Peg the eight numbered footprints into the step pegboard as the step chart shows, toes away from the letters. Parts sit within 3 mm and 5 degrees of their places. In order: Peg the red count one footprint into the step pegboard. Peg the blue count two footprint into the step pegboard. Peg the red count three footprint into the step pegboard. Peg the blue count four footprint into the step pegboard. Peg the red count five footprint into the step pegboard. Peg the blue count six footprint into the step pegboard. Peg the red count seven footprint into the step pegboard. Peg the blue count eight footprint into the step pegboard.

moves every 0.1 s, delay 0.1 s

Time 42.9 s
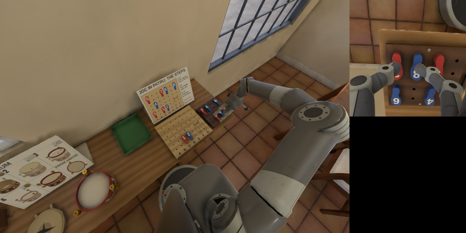C562 R604704370498600498419497441026t500474676i530625657m500524678r470624657e604583288 E556562

R506504504
R501503502
R500501501
hold
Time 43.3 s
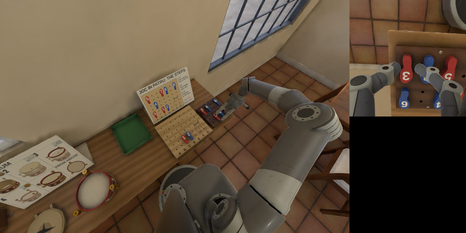C562 R607707373498600499419498441026t500474676i530625657m500524678r470624657e604587289 E556562

hold
hold
R500505499e504505499
R500510499
R500512499
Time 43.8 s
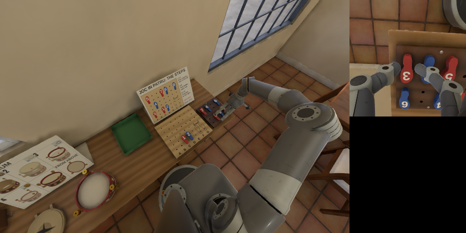C562 R608708373499600499419498441026t500474676i530625657m500524678r470624657e605587289 E556562

R500512500
R500510500
R500507500
hold
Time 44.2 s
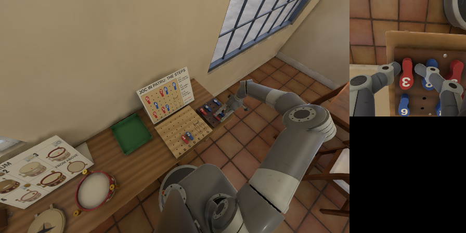C562 R608713373499600499419498441026t500474676i530625657m500524678r470624657e606591290 E556562

R500501500
hold
hold
Rt500505500m500494500
hold
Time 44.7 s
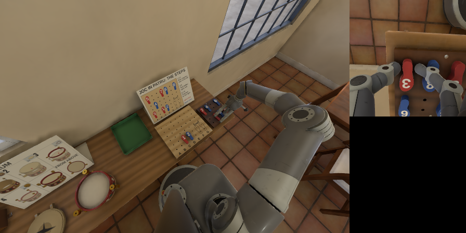C562 R608713373498600499419498441026t500474676i530625657m500524678r470624657e606591290 E556562

Rt500499500
Rt500499500m500494500
Rt500502499m500498499
Rt500506499i500498502m500494498r500498502
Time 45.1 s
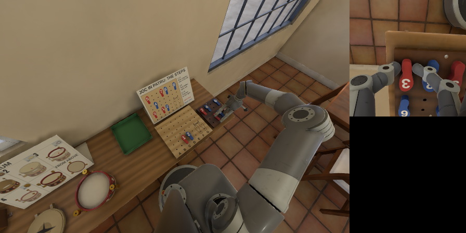C562 R608713373498600499419498441020t500474676i530625657m500518678r470624657e606591290 E556562

Rt500507498i500494505m500493497r500495504
Rt500507498i500491507r500493506
R499498499i500492506r500492506
R499492499i500492506m500494498r500492506
